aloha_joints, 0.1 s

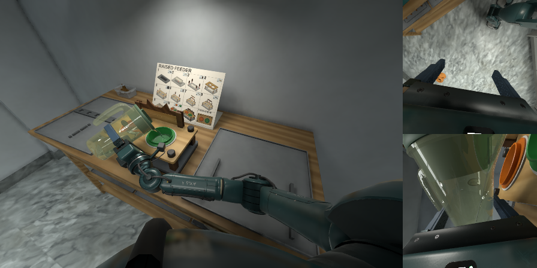R joints 40 2 -72 82 -69 -41 -10, 546 154 190, 85 47 24, 36 -19 -91, 94. L joints 105 104 -77 131 106 -112 130, 243 414 273, 1 0 -100, -98 -18 -1, 110. Torso joints 397. Base. Head -15 42. Camera 110 -22 532, 72 -20 -67, -26 -96 0
[1.830, 1.819, -1.349, 2.294, 1.844, -1.957, 2.270, 1.00, 0.693, 0.034, -1.254, 1.429, -1.203, -0.722, -0.172, 0.85, 0.397, 0.000, 0.000, 0.000, -0.265, 0.732]

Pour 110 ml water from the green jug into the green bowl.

[1.830, 1.820, -1.349, 2.295, 1.844, -1.958, 2.270, 1.00, 0.690, 0.032, -1.250, 1.431, -1.200, -0.723, -0.167, 0.76, 0.397, 0.000, 0.000, 0.000, -0.268, 0.732]
